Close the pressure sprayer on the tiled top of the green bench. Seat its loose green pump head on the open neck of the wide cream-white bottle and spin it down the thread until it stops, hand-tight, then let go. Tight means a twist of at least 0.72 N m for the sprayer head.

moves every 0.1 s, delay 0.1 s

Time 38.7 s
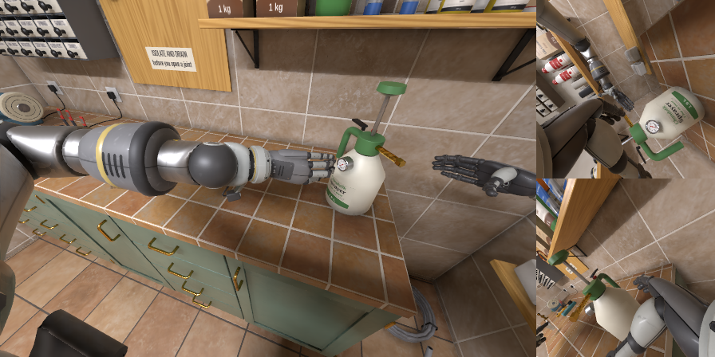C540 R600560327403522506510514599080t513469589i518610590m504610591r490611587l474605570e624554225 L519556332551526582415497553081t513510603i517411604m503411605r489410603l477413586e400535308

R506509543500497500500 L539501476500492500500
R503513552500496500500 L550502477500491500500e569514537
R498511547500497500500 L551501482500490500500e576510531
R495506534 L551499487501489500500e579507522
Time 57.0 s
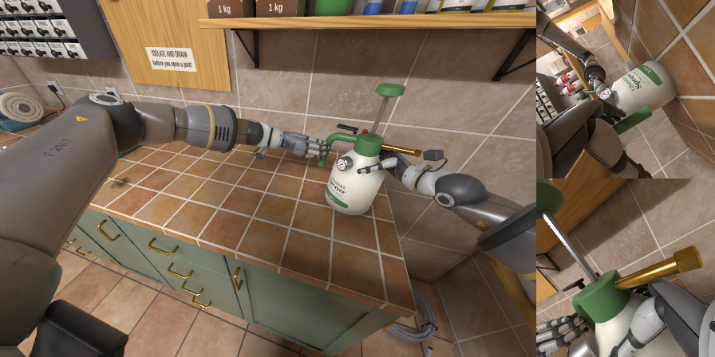C540 R565569357417528549550498586080t507485600i525582603m503595600r486601595l471601575e616563241 L534571377578525557441497581081t513510603i518413605m503411605r489410602l477413586e432531324

Ri498485501m500489502l499499501
Rt495532506
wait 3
R498507501
hold
R498508500
R498509501 L501500503500501500500
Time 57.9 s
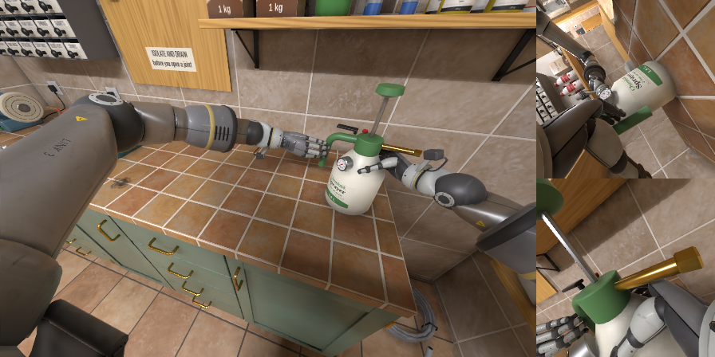C540 R565569357417528549551499586080t506484600i525580604m503594600r486601596l471600576e616564242 L534571377578525557441497581081t513510603i518412605m503411605r489410602l477413586e432531324

R498509501 L502500505
L504501507500502500500
L506501510500504500500r500499500
L508501513500505500500
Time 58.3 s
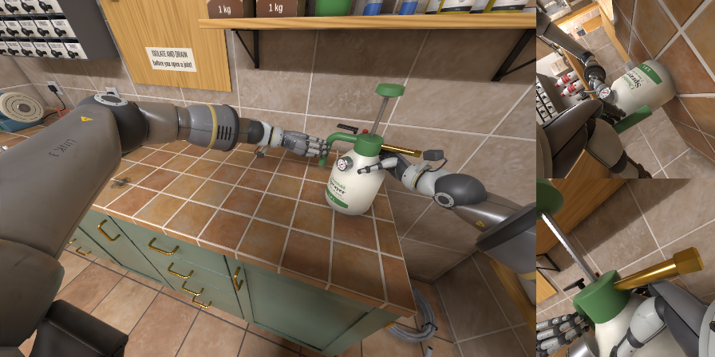C540 R565569357417528549551498586080t506484600i526581604m503594600r486601596l471600575e616564242 L535571378579525556443497582081t513510603i518412605m503411605r489410602l477413586e434531324

L509501513500505500500
L509500513500504500500m500500501r500501500
L511500514500504500500
L512500514500504500500
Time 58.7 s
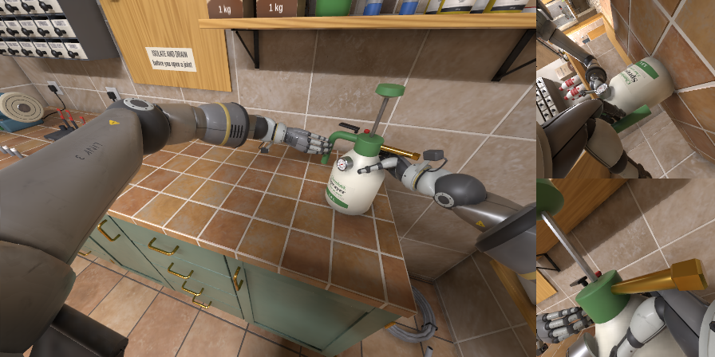C540 R565569357418528549551498586080t506484600i526581604m503594600r486601596l471600576e616564242 L538571383583525550450497586081t513510603i518412605m504409605r489408602l477413586e443533326

L512501513500504500500r500503501
L510500510500503500500m499503501
L508500507r500504502
L506501505
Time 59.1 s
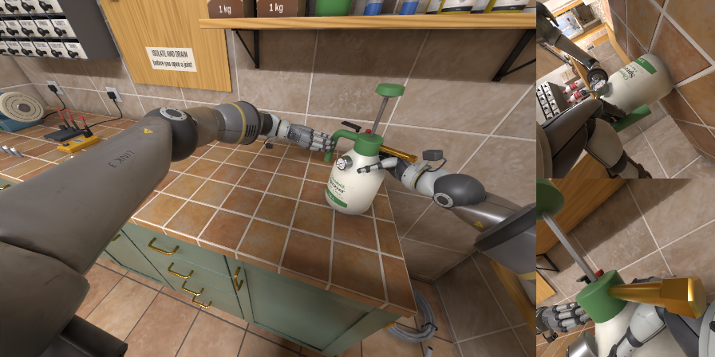C540 R566569357418528550552498586080t508485601i526581604m503594600r486601595l471600576e616565242 L542571387587525543456497590081t513510603i518412605m504408605r490408601l477413586e456537326

L505501504500499501500m499504501
Lr499505501
hold
L504501503500498500500
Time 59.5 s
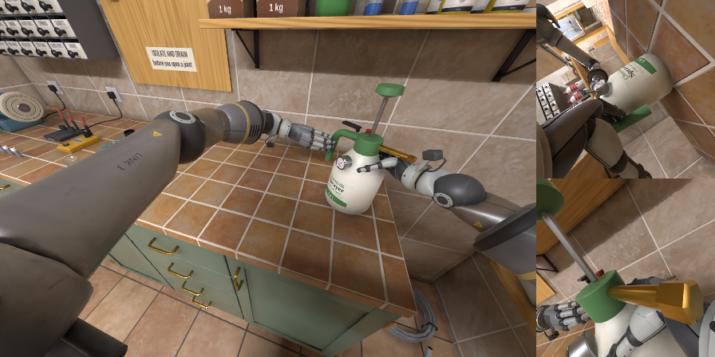C540 R566569357418528550552498585080t508486601i526581603m503595600r486601595l471600576e616565242 L542571387587525542458496591081t513510603i518412605m504410605r490409602l477413586e458538326

Lr499504502
Lm499503501r499504502
hold
Lr500505501
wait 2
Lm499503501
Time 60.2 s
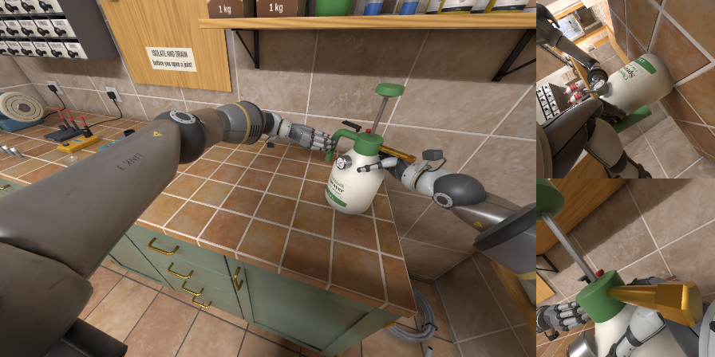C540 R566569357418528550552498585080t508486601i526582603m503595600r486601595l471600576e616565242 L543571387587525542458496590081t513510603i518412605m503411605r489410602l477413586e458538326

hold
Lr499504502
hold
hold
hold
hold
Lr500505501
hold
hold
hold
Lm500502501
hold
hold
hold
Lm499502501
hold
Lr499504501
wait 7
Lm499502500
Rt496515504i499492501m500494501r499492503 L501500502
Rt500501500i500500501m500500501r500500501l500500501 L498500500500496500500
Rt500499500i500501500m500501500r500501500l500501499 L493501496500494500500
Rt498499499m499500499r499500499 L486500490499492500500
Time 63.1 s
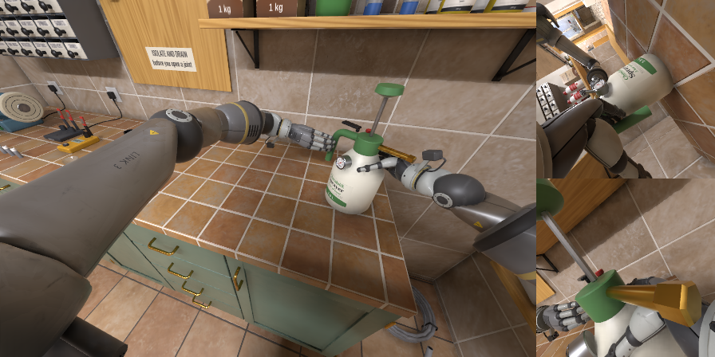C540 R566570357418528550552498586080t510485601i527583604m504596600r487602595l471601575e616565241 L542571387587525543456496590081t513510603i518412605m503411605r489411602l477413586e455537326

Rt498499499i499500500m499500499r499500499l498501499 L477499488499492500500m500499500r501500501
R497504499t498499499i499500500m499500499r499500499l498501499 L469498492500492500500m501498500r501497499
R500503498t498496496i499503500m499504497r499504497l497503497 L462497497500493500500
R504502496t500494496i495507500m499510494r500505495l499503496 L455493502500495500500r500498499
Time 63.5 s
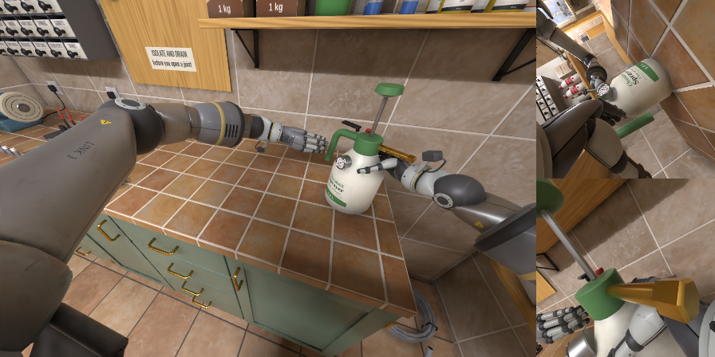C540 R565570357418528549551498586080t509484600i527585603m504598599r487605593l471603573e616564241 L533571383581525553446496584081t513510603i518412605m503411605r489412603l477413586e437532325

R509501493t502492495i492513497m499512492r501506494l501502497 L452489503500497500500e464488488
R515500490t504492494i493518490r502504496l503502497 L453484499500498500500
R522501487t503491492i495517487m500504497r502502499l503501498 L460484496
R528501484t502494495i498511491m500501500e515470482 L470488496
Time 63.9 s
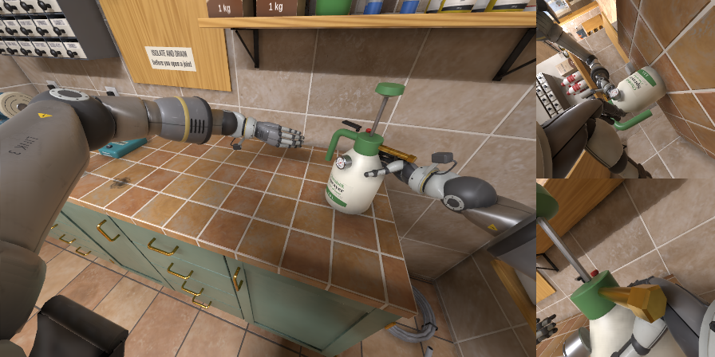C540 R569570354417528548550500586080t510475595i520599599m503610591r488611587l472604571e619561238 L513566383577525558441496580081t513510603i518412605m503410605r490410602l477413586e420527319

R530501483t501497497i499505495e514470481 L483493497
R529501484 L494498499
R525502486 L499500500
R524502487 L500501500
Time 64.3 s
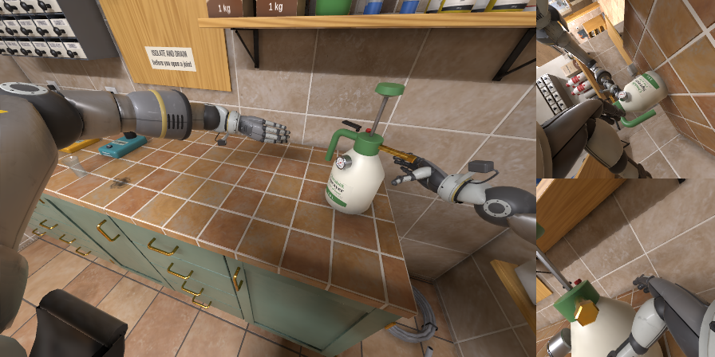C540 R581570347417528549551500586080t513469589i518610590m503611591r489611588l475604571e624552229 L504562382577525558441496580081t513510603i518412605m503410605r490410602l477413586e413525316

R528500483
R535500478
R534501479
R525501485
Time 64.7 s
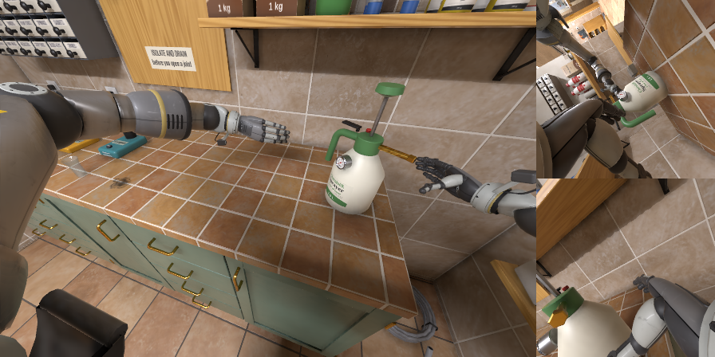C540 R594570339417528548550500586080t513469589i518610590m503611591r489611588l475604571e624557219 L504562381577525558441496580081t513510603i518412605m503410605r490410602l477413586e413525316

R514500493
hold
R501501500
hold
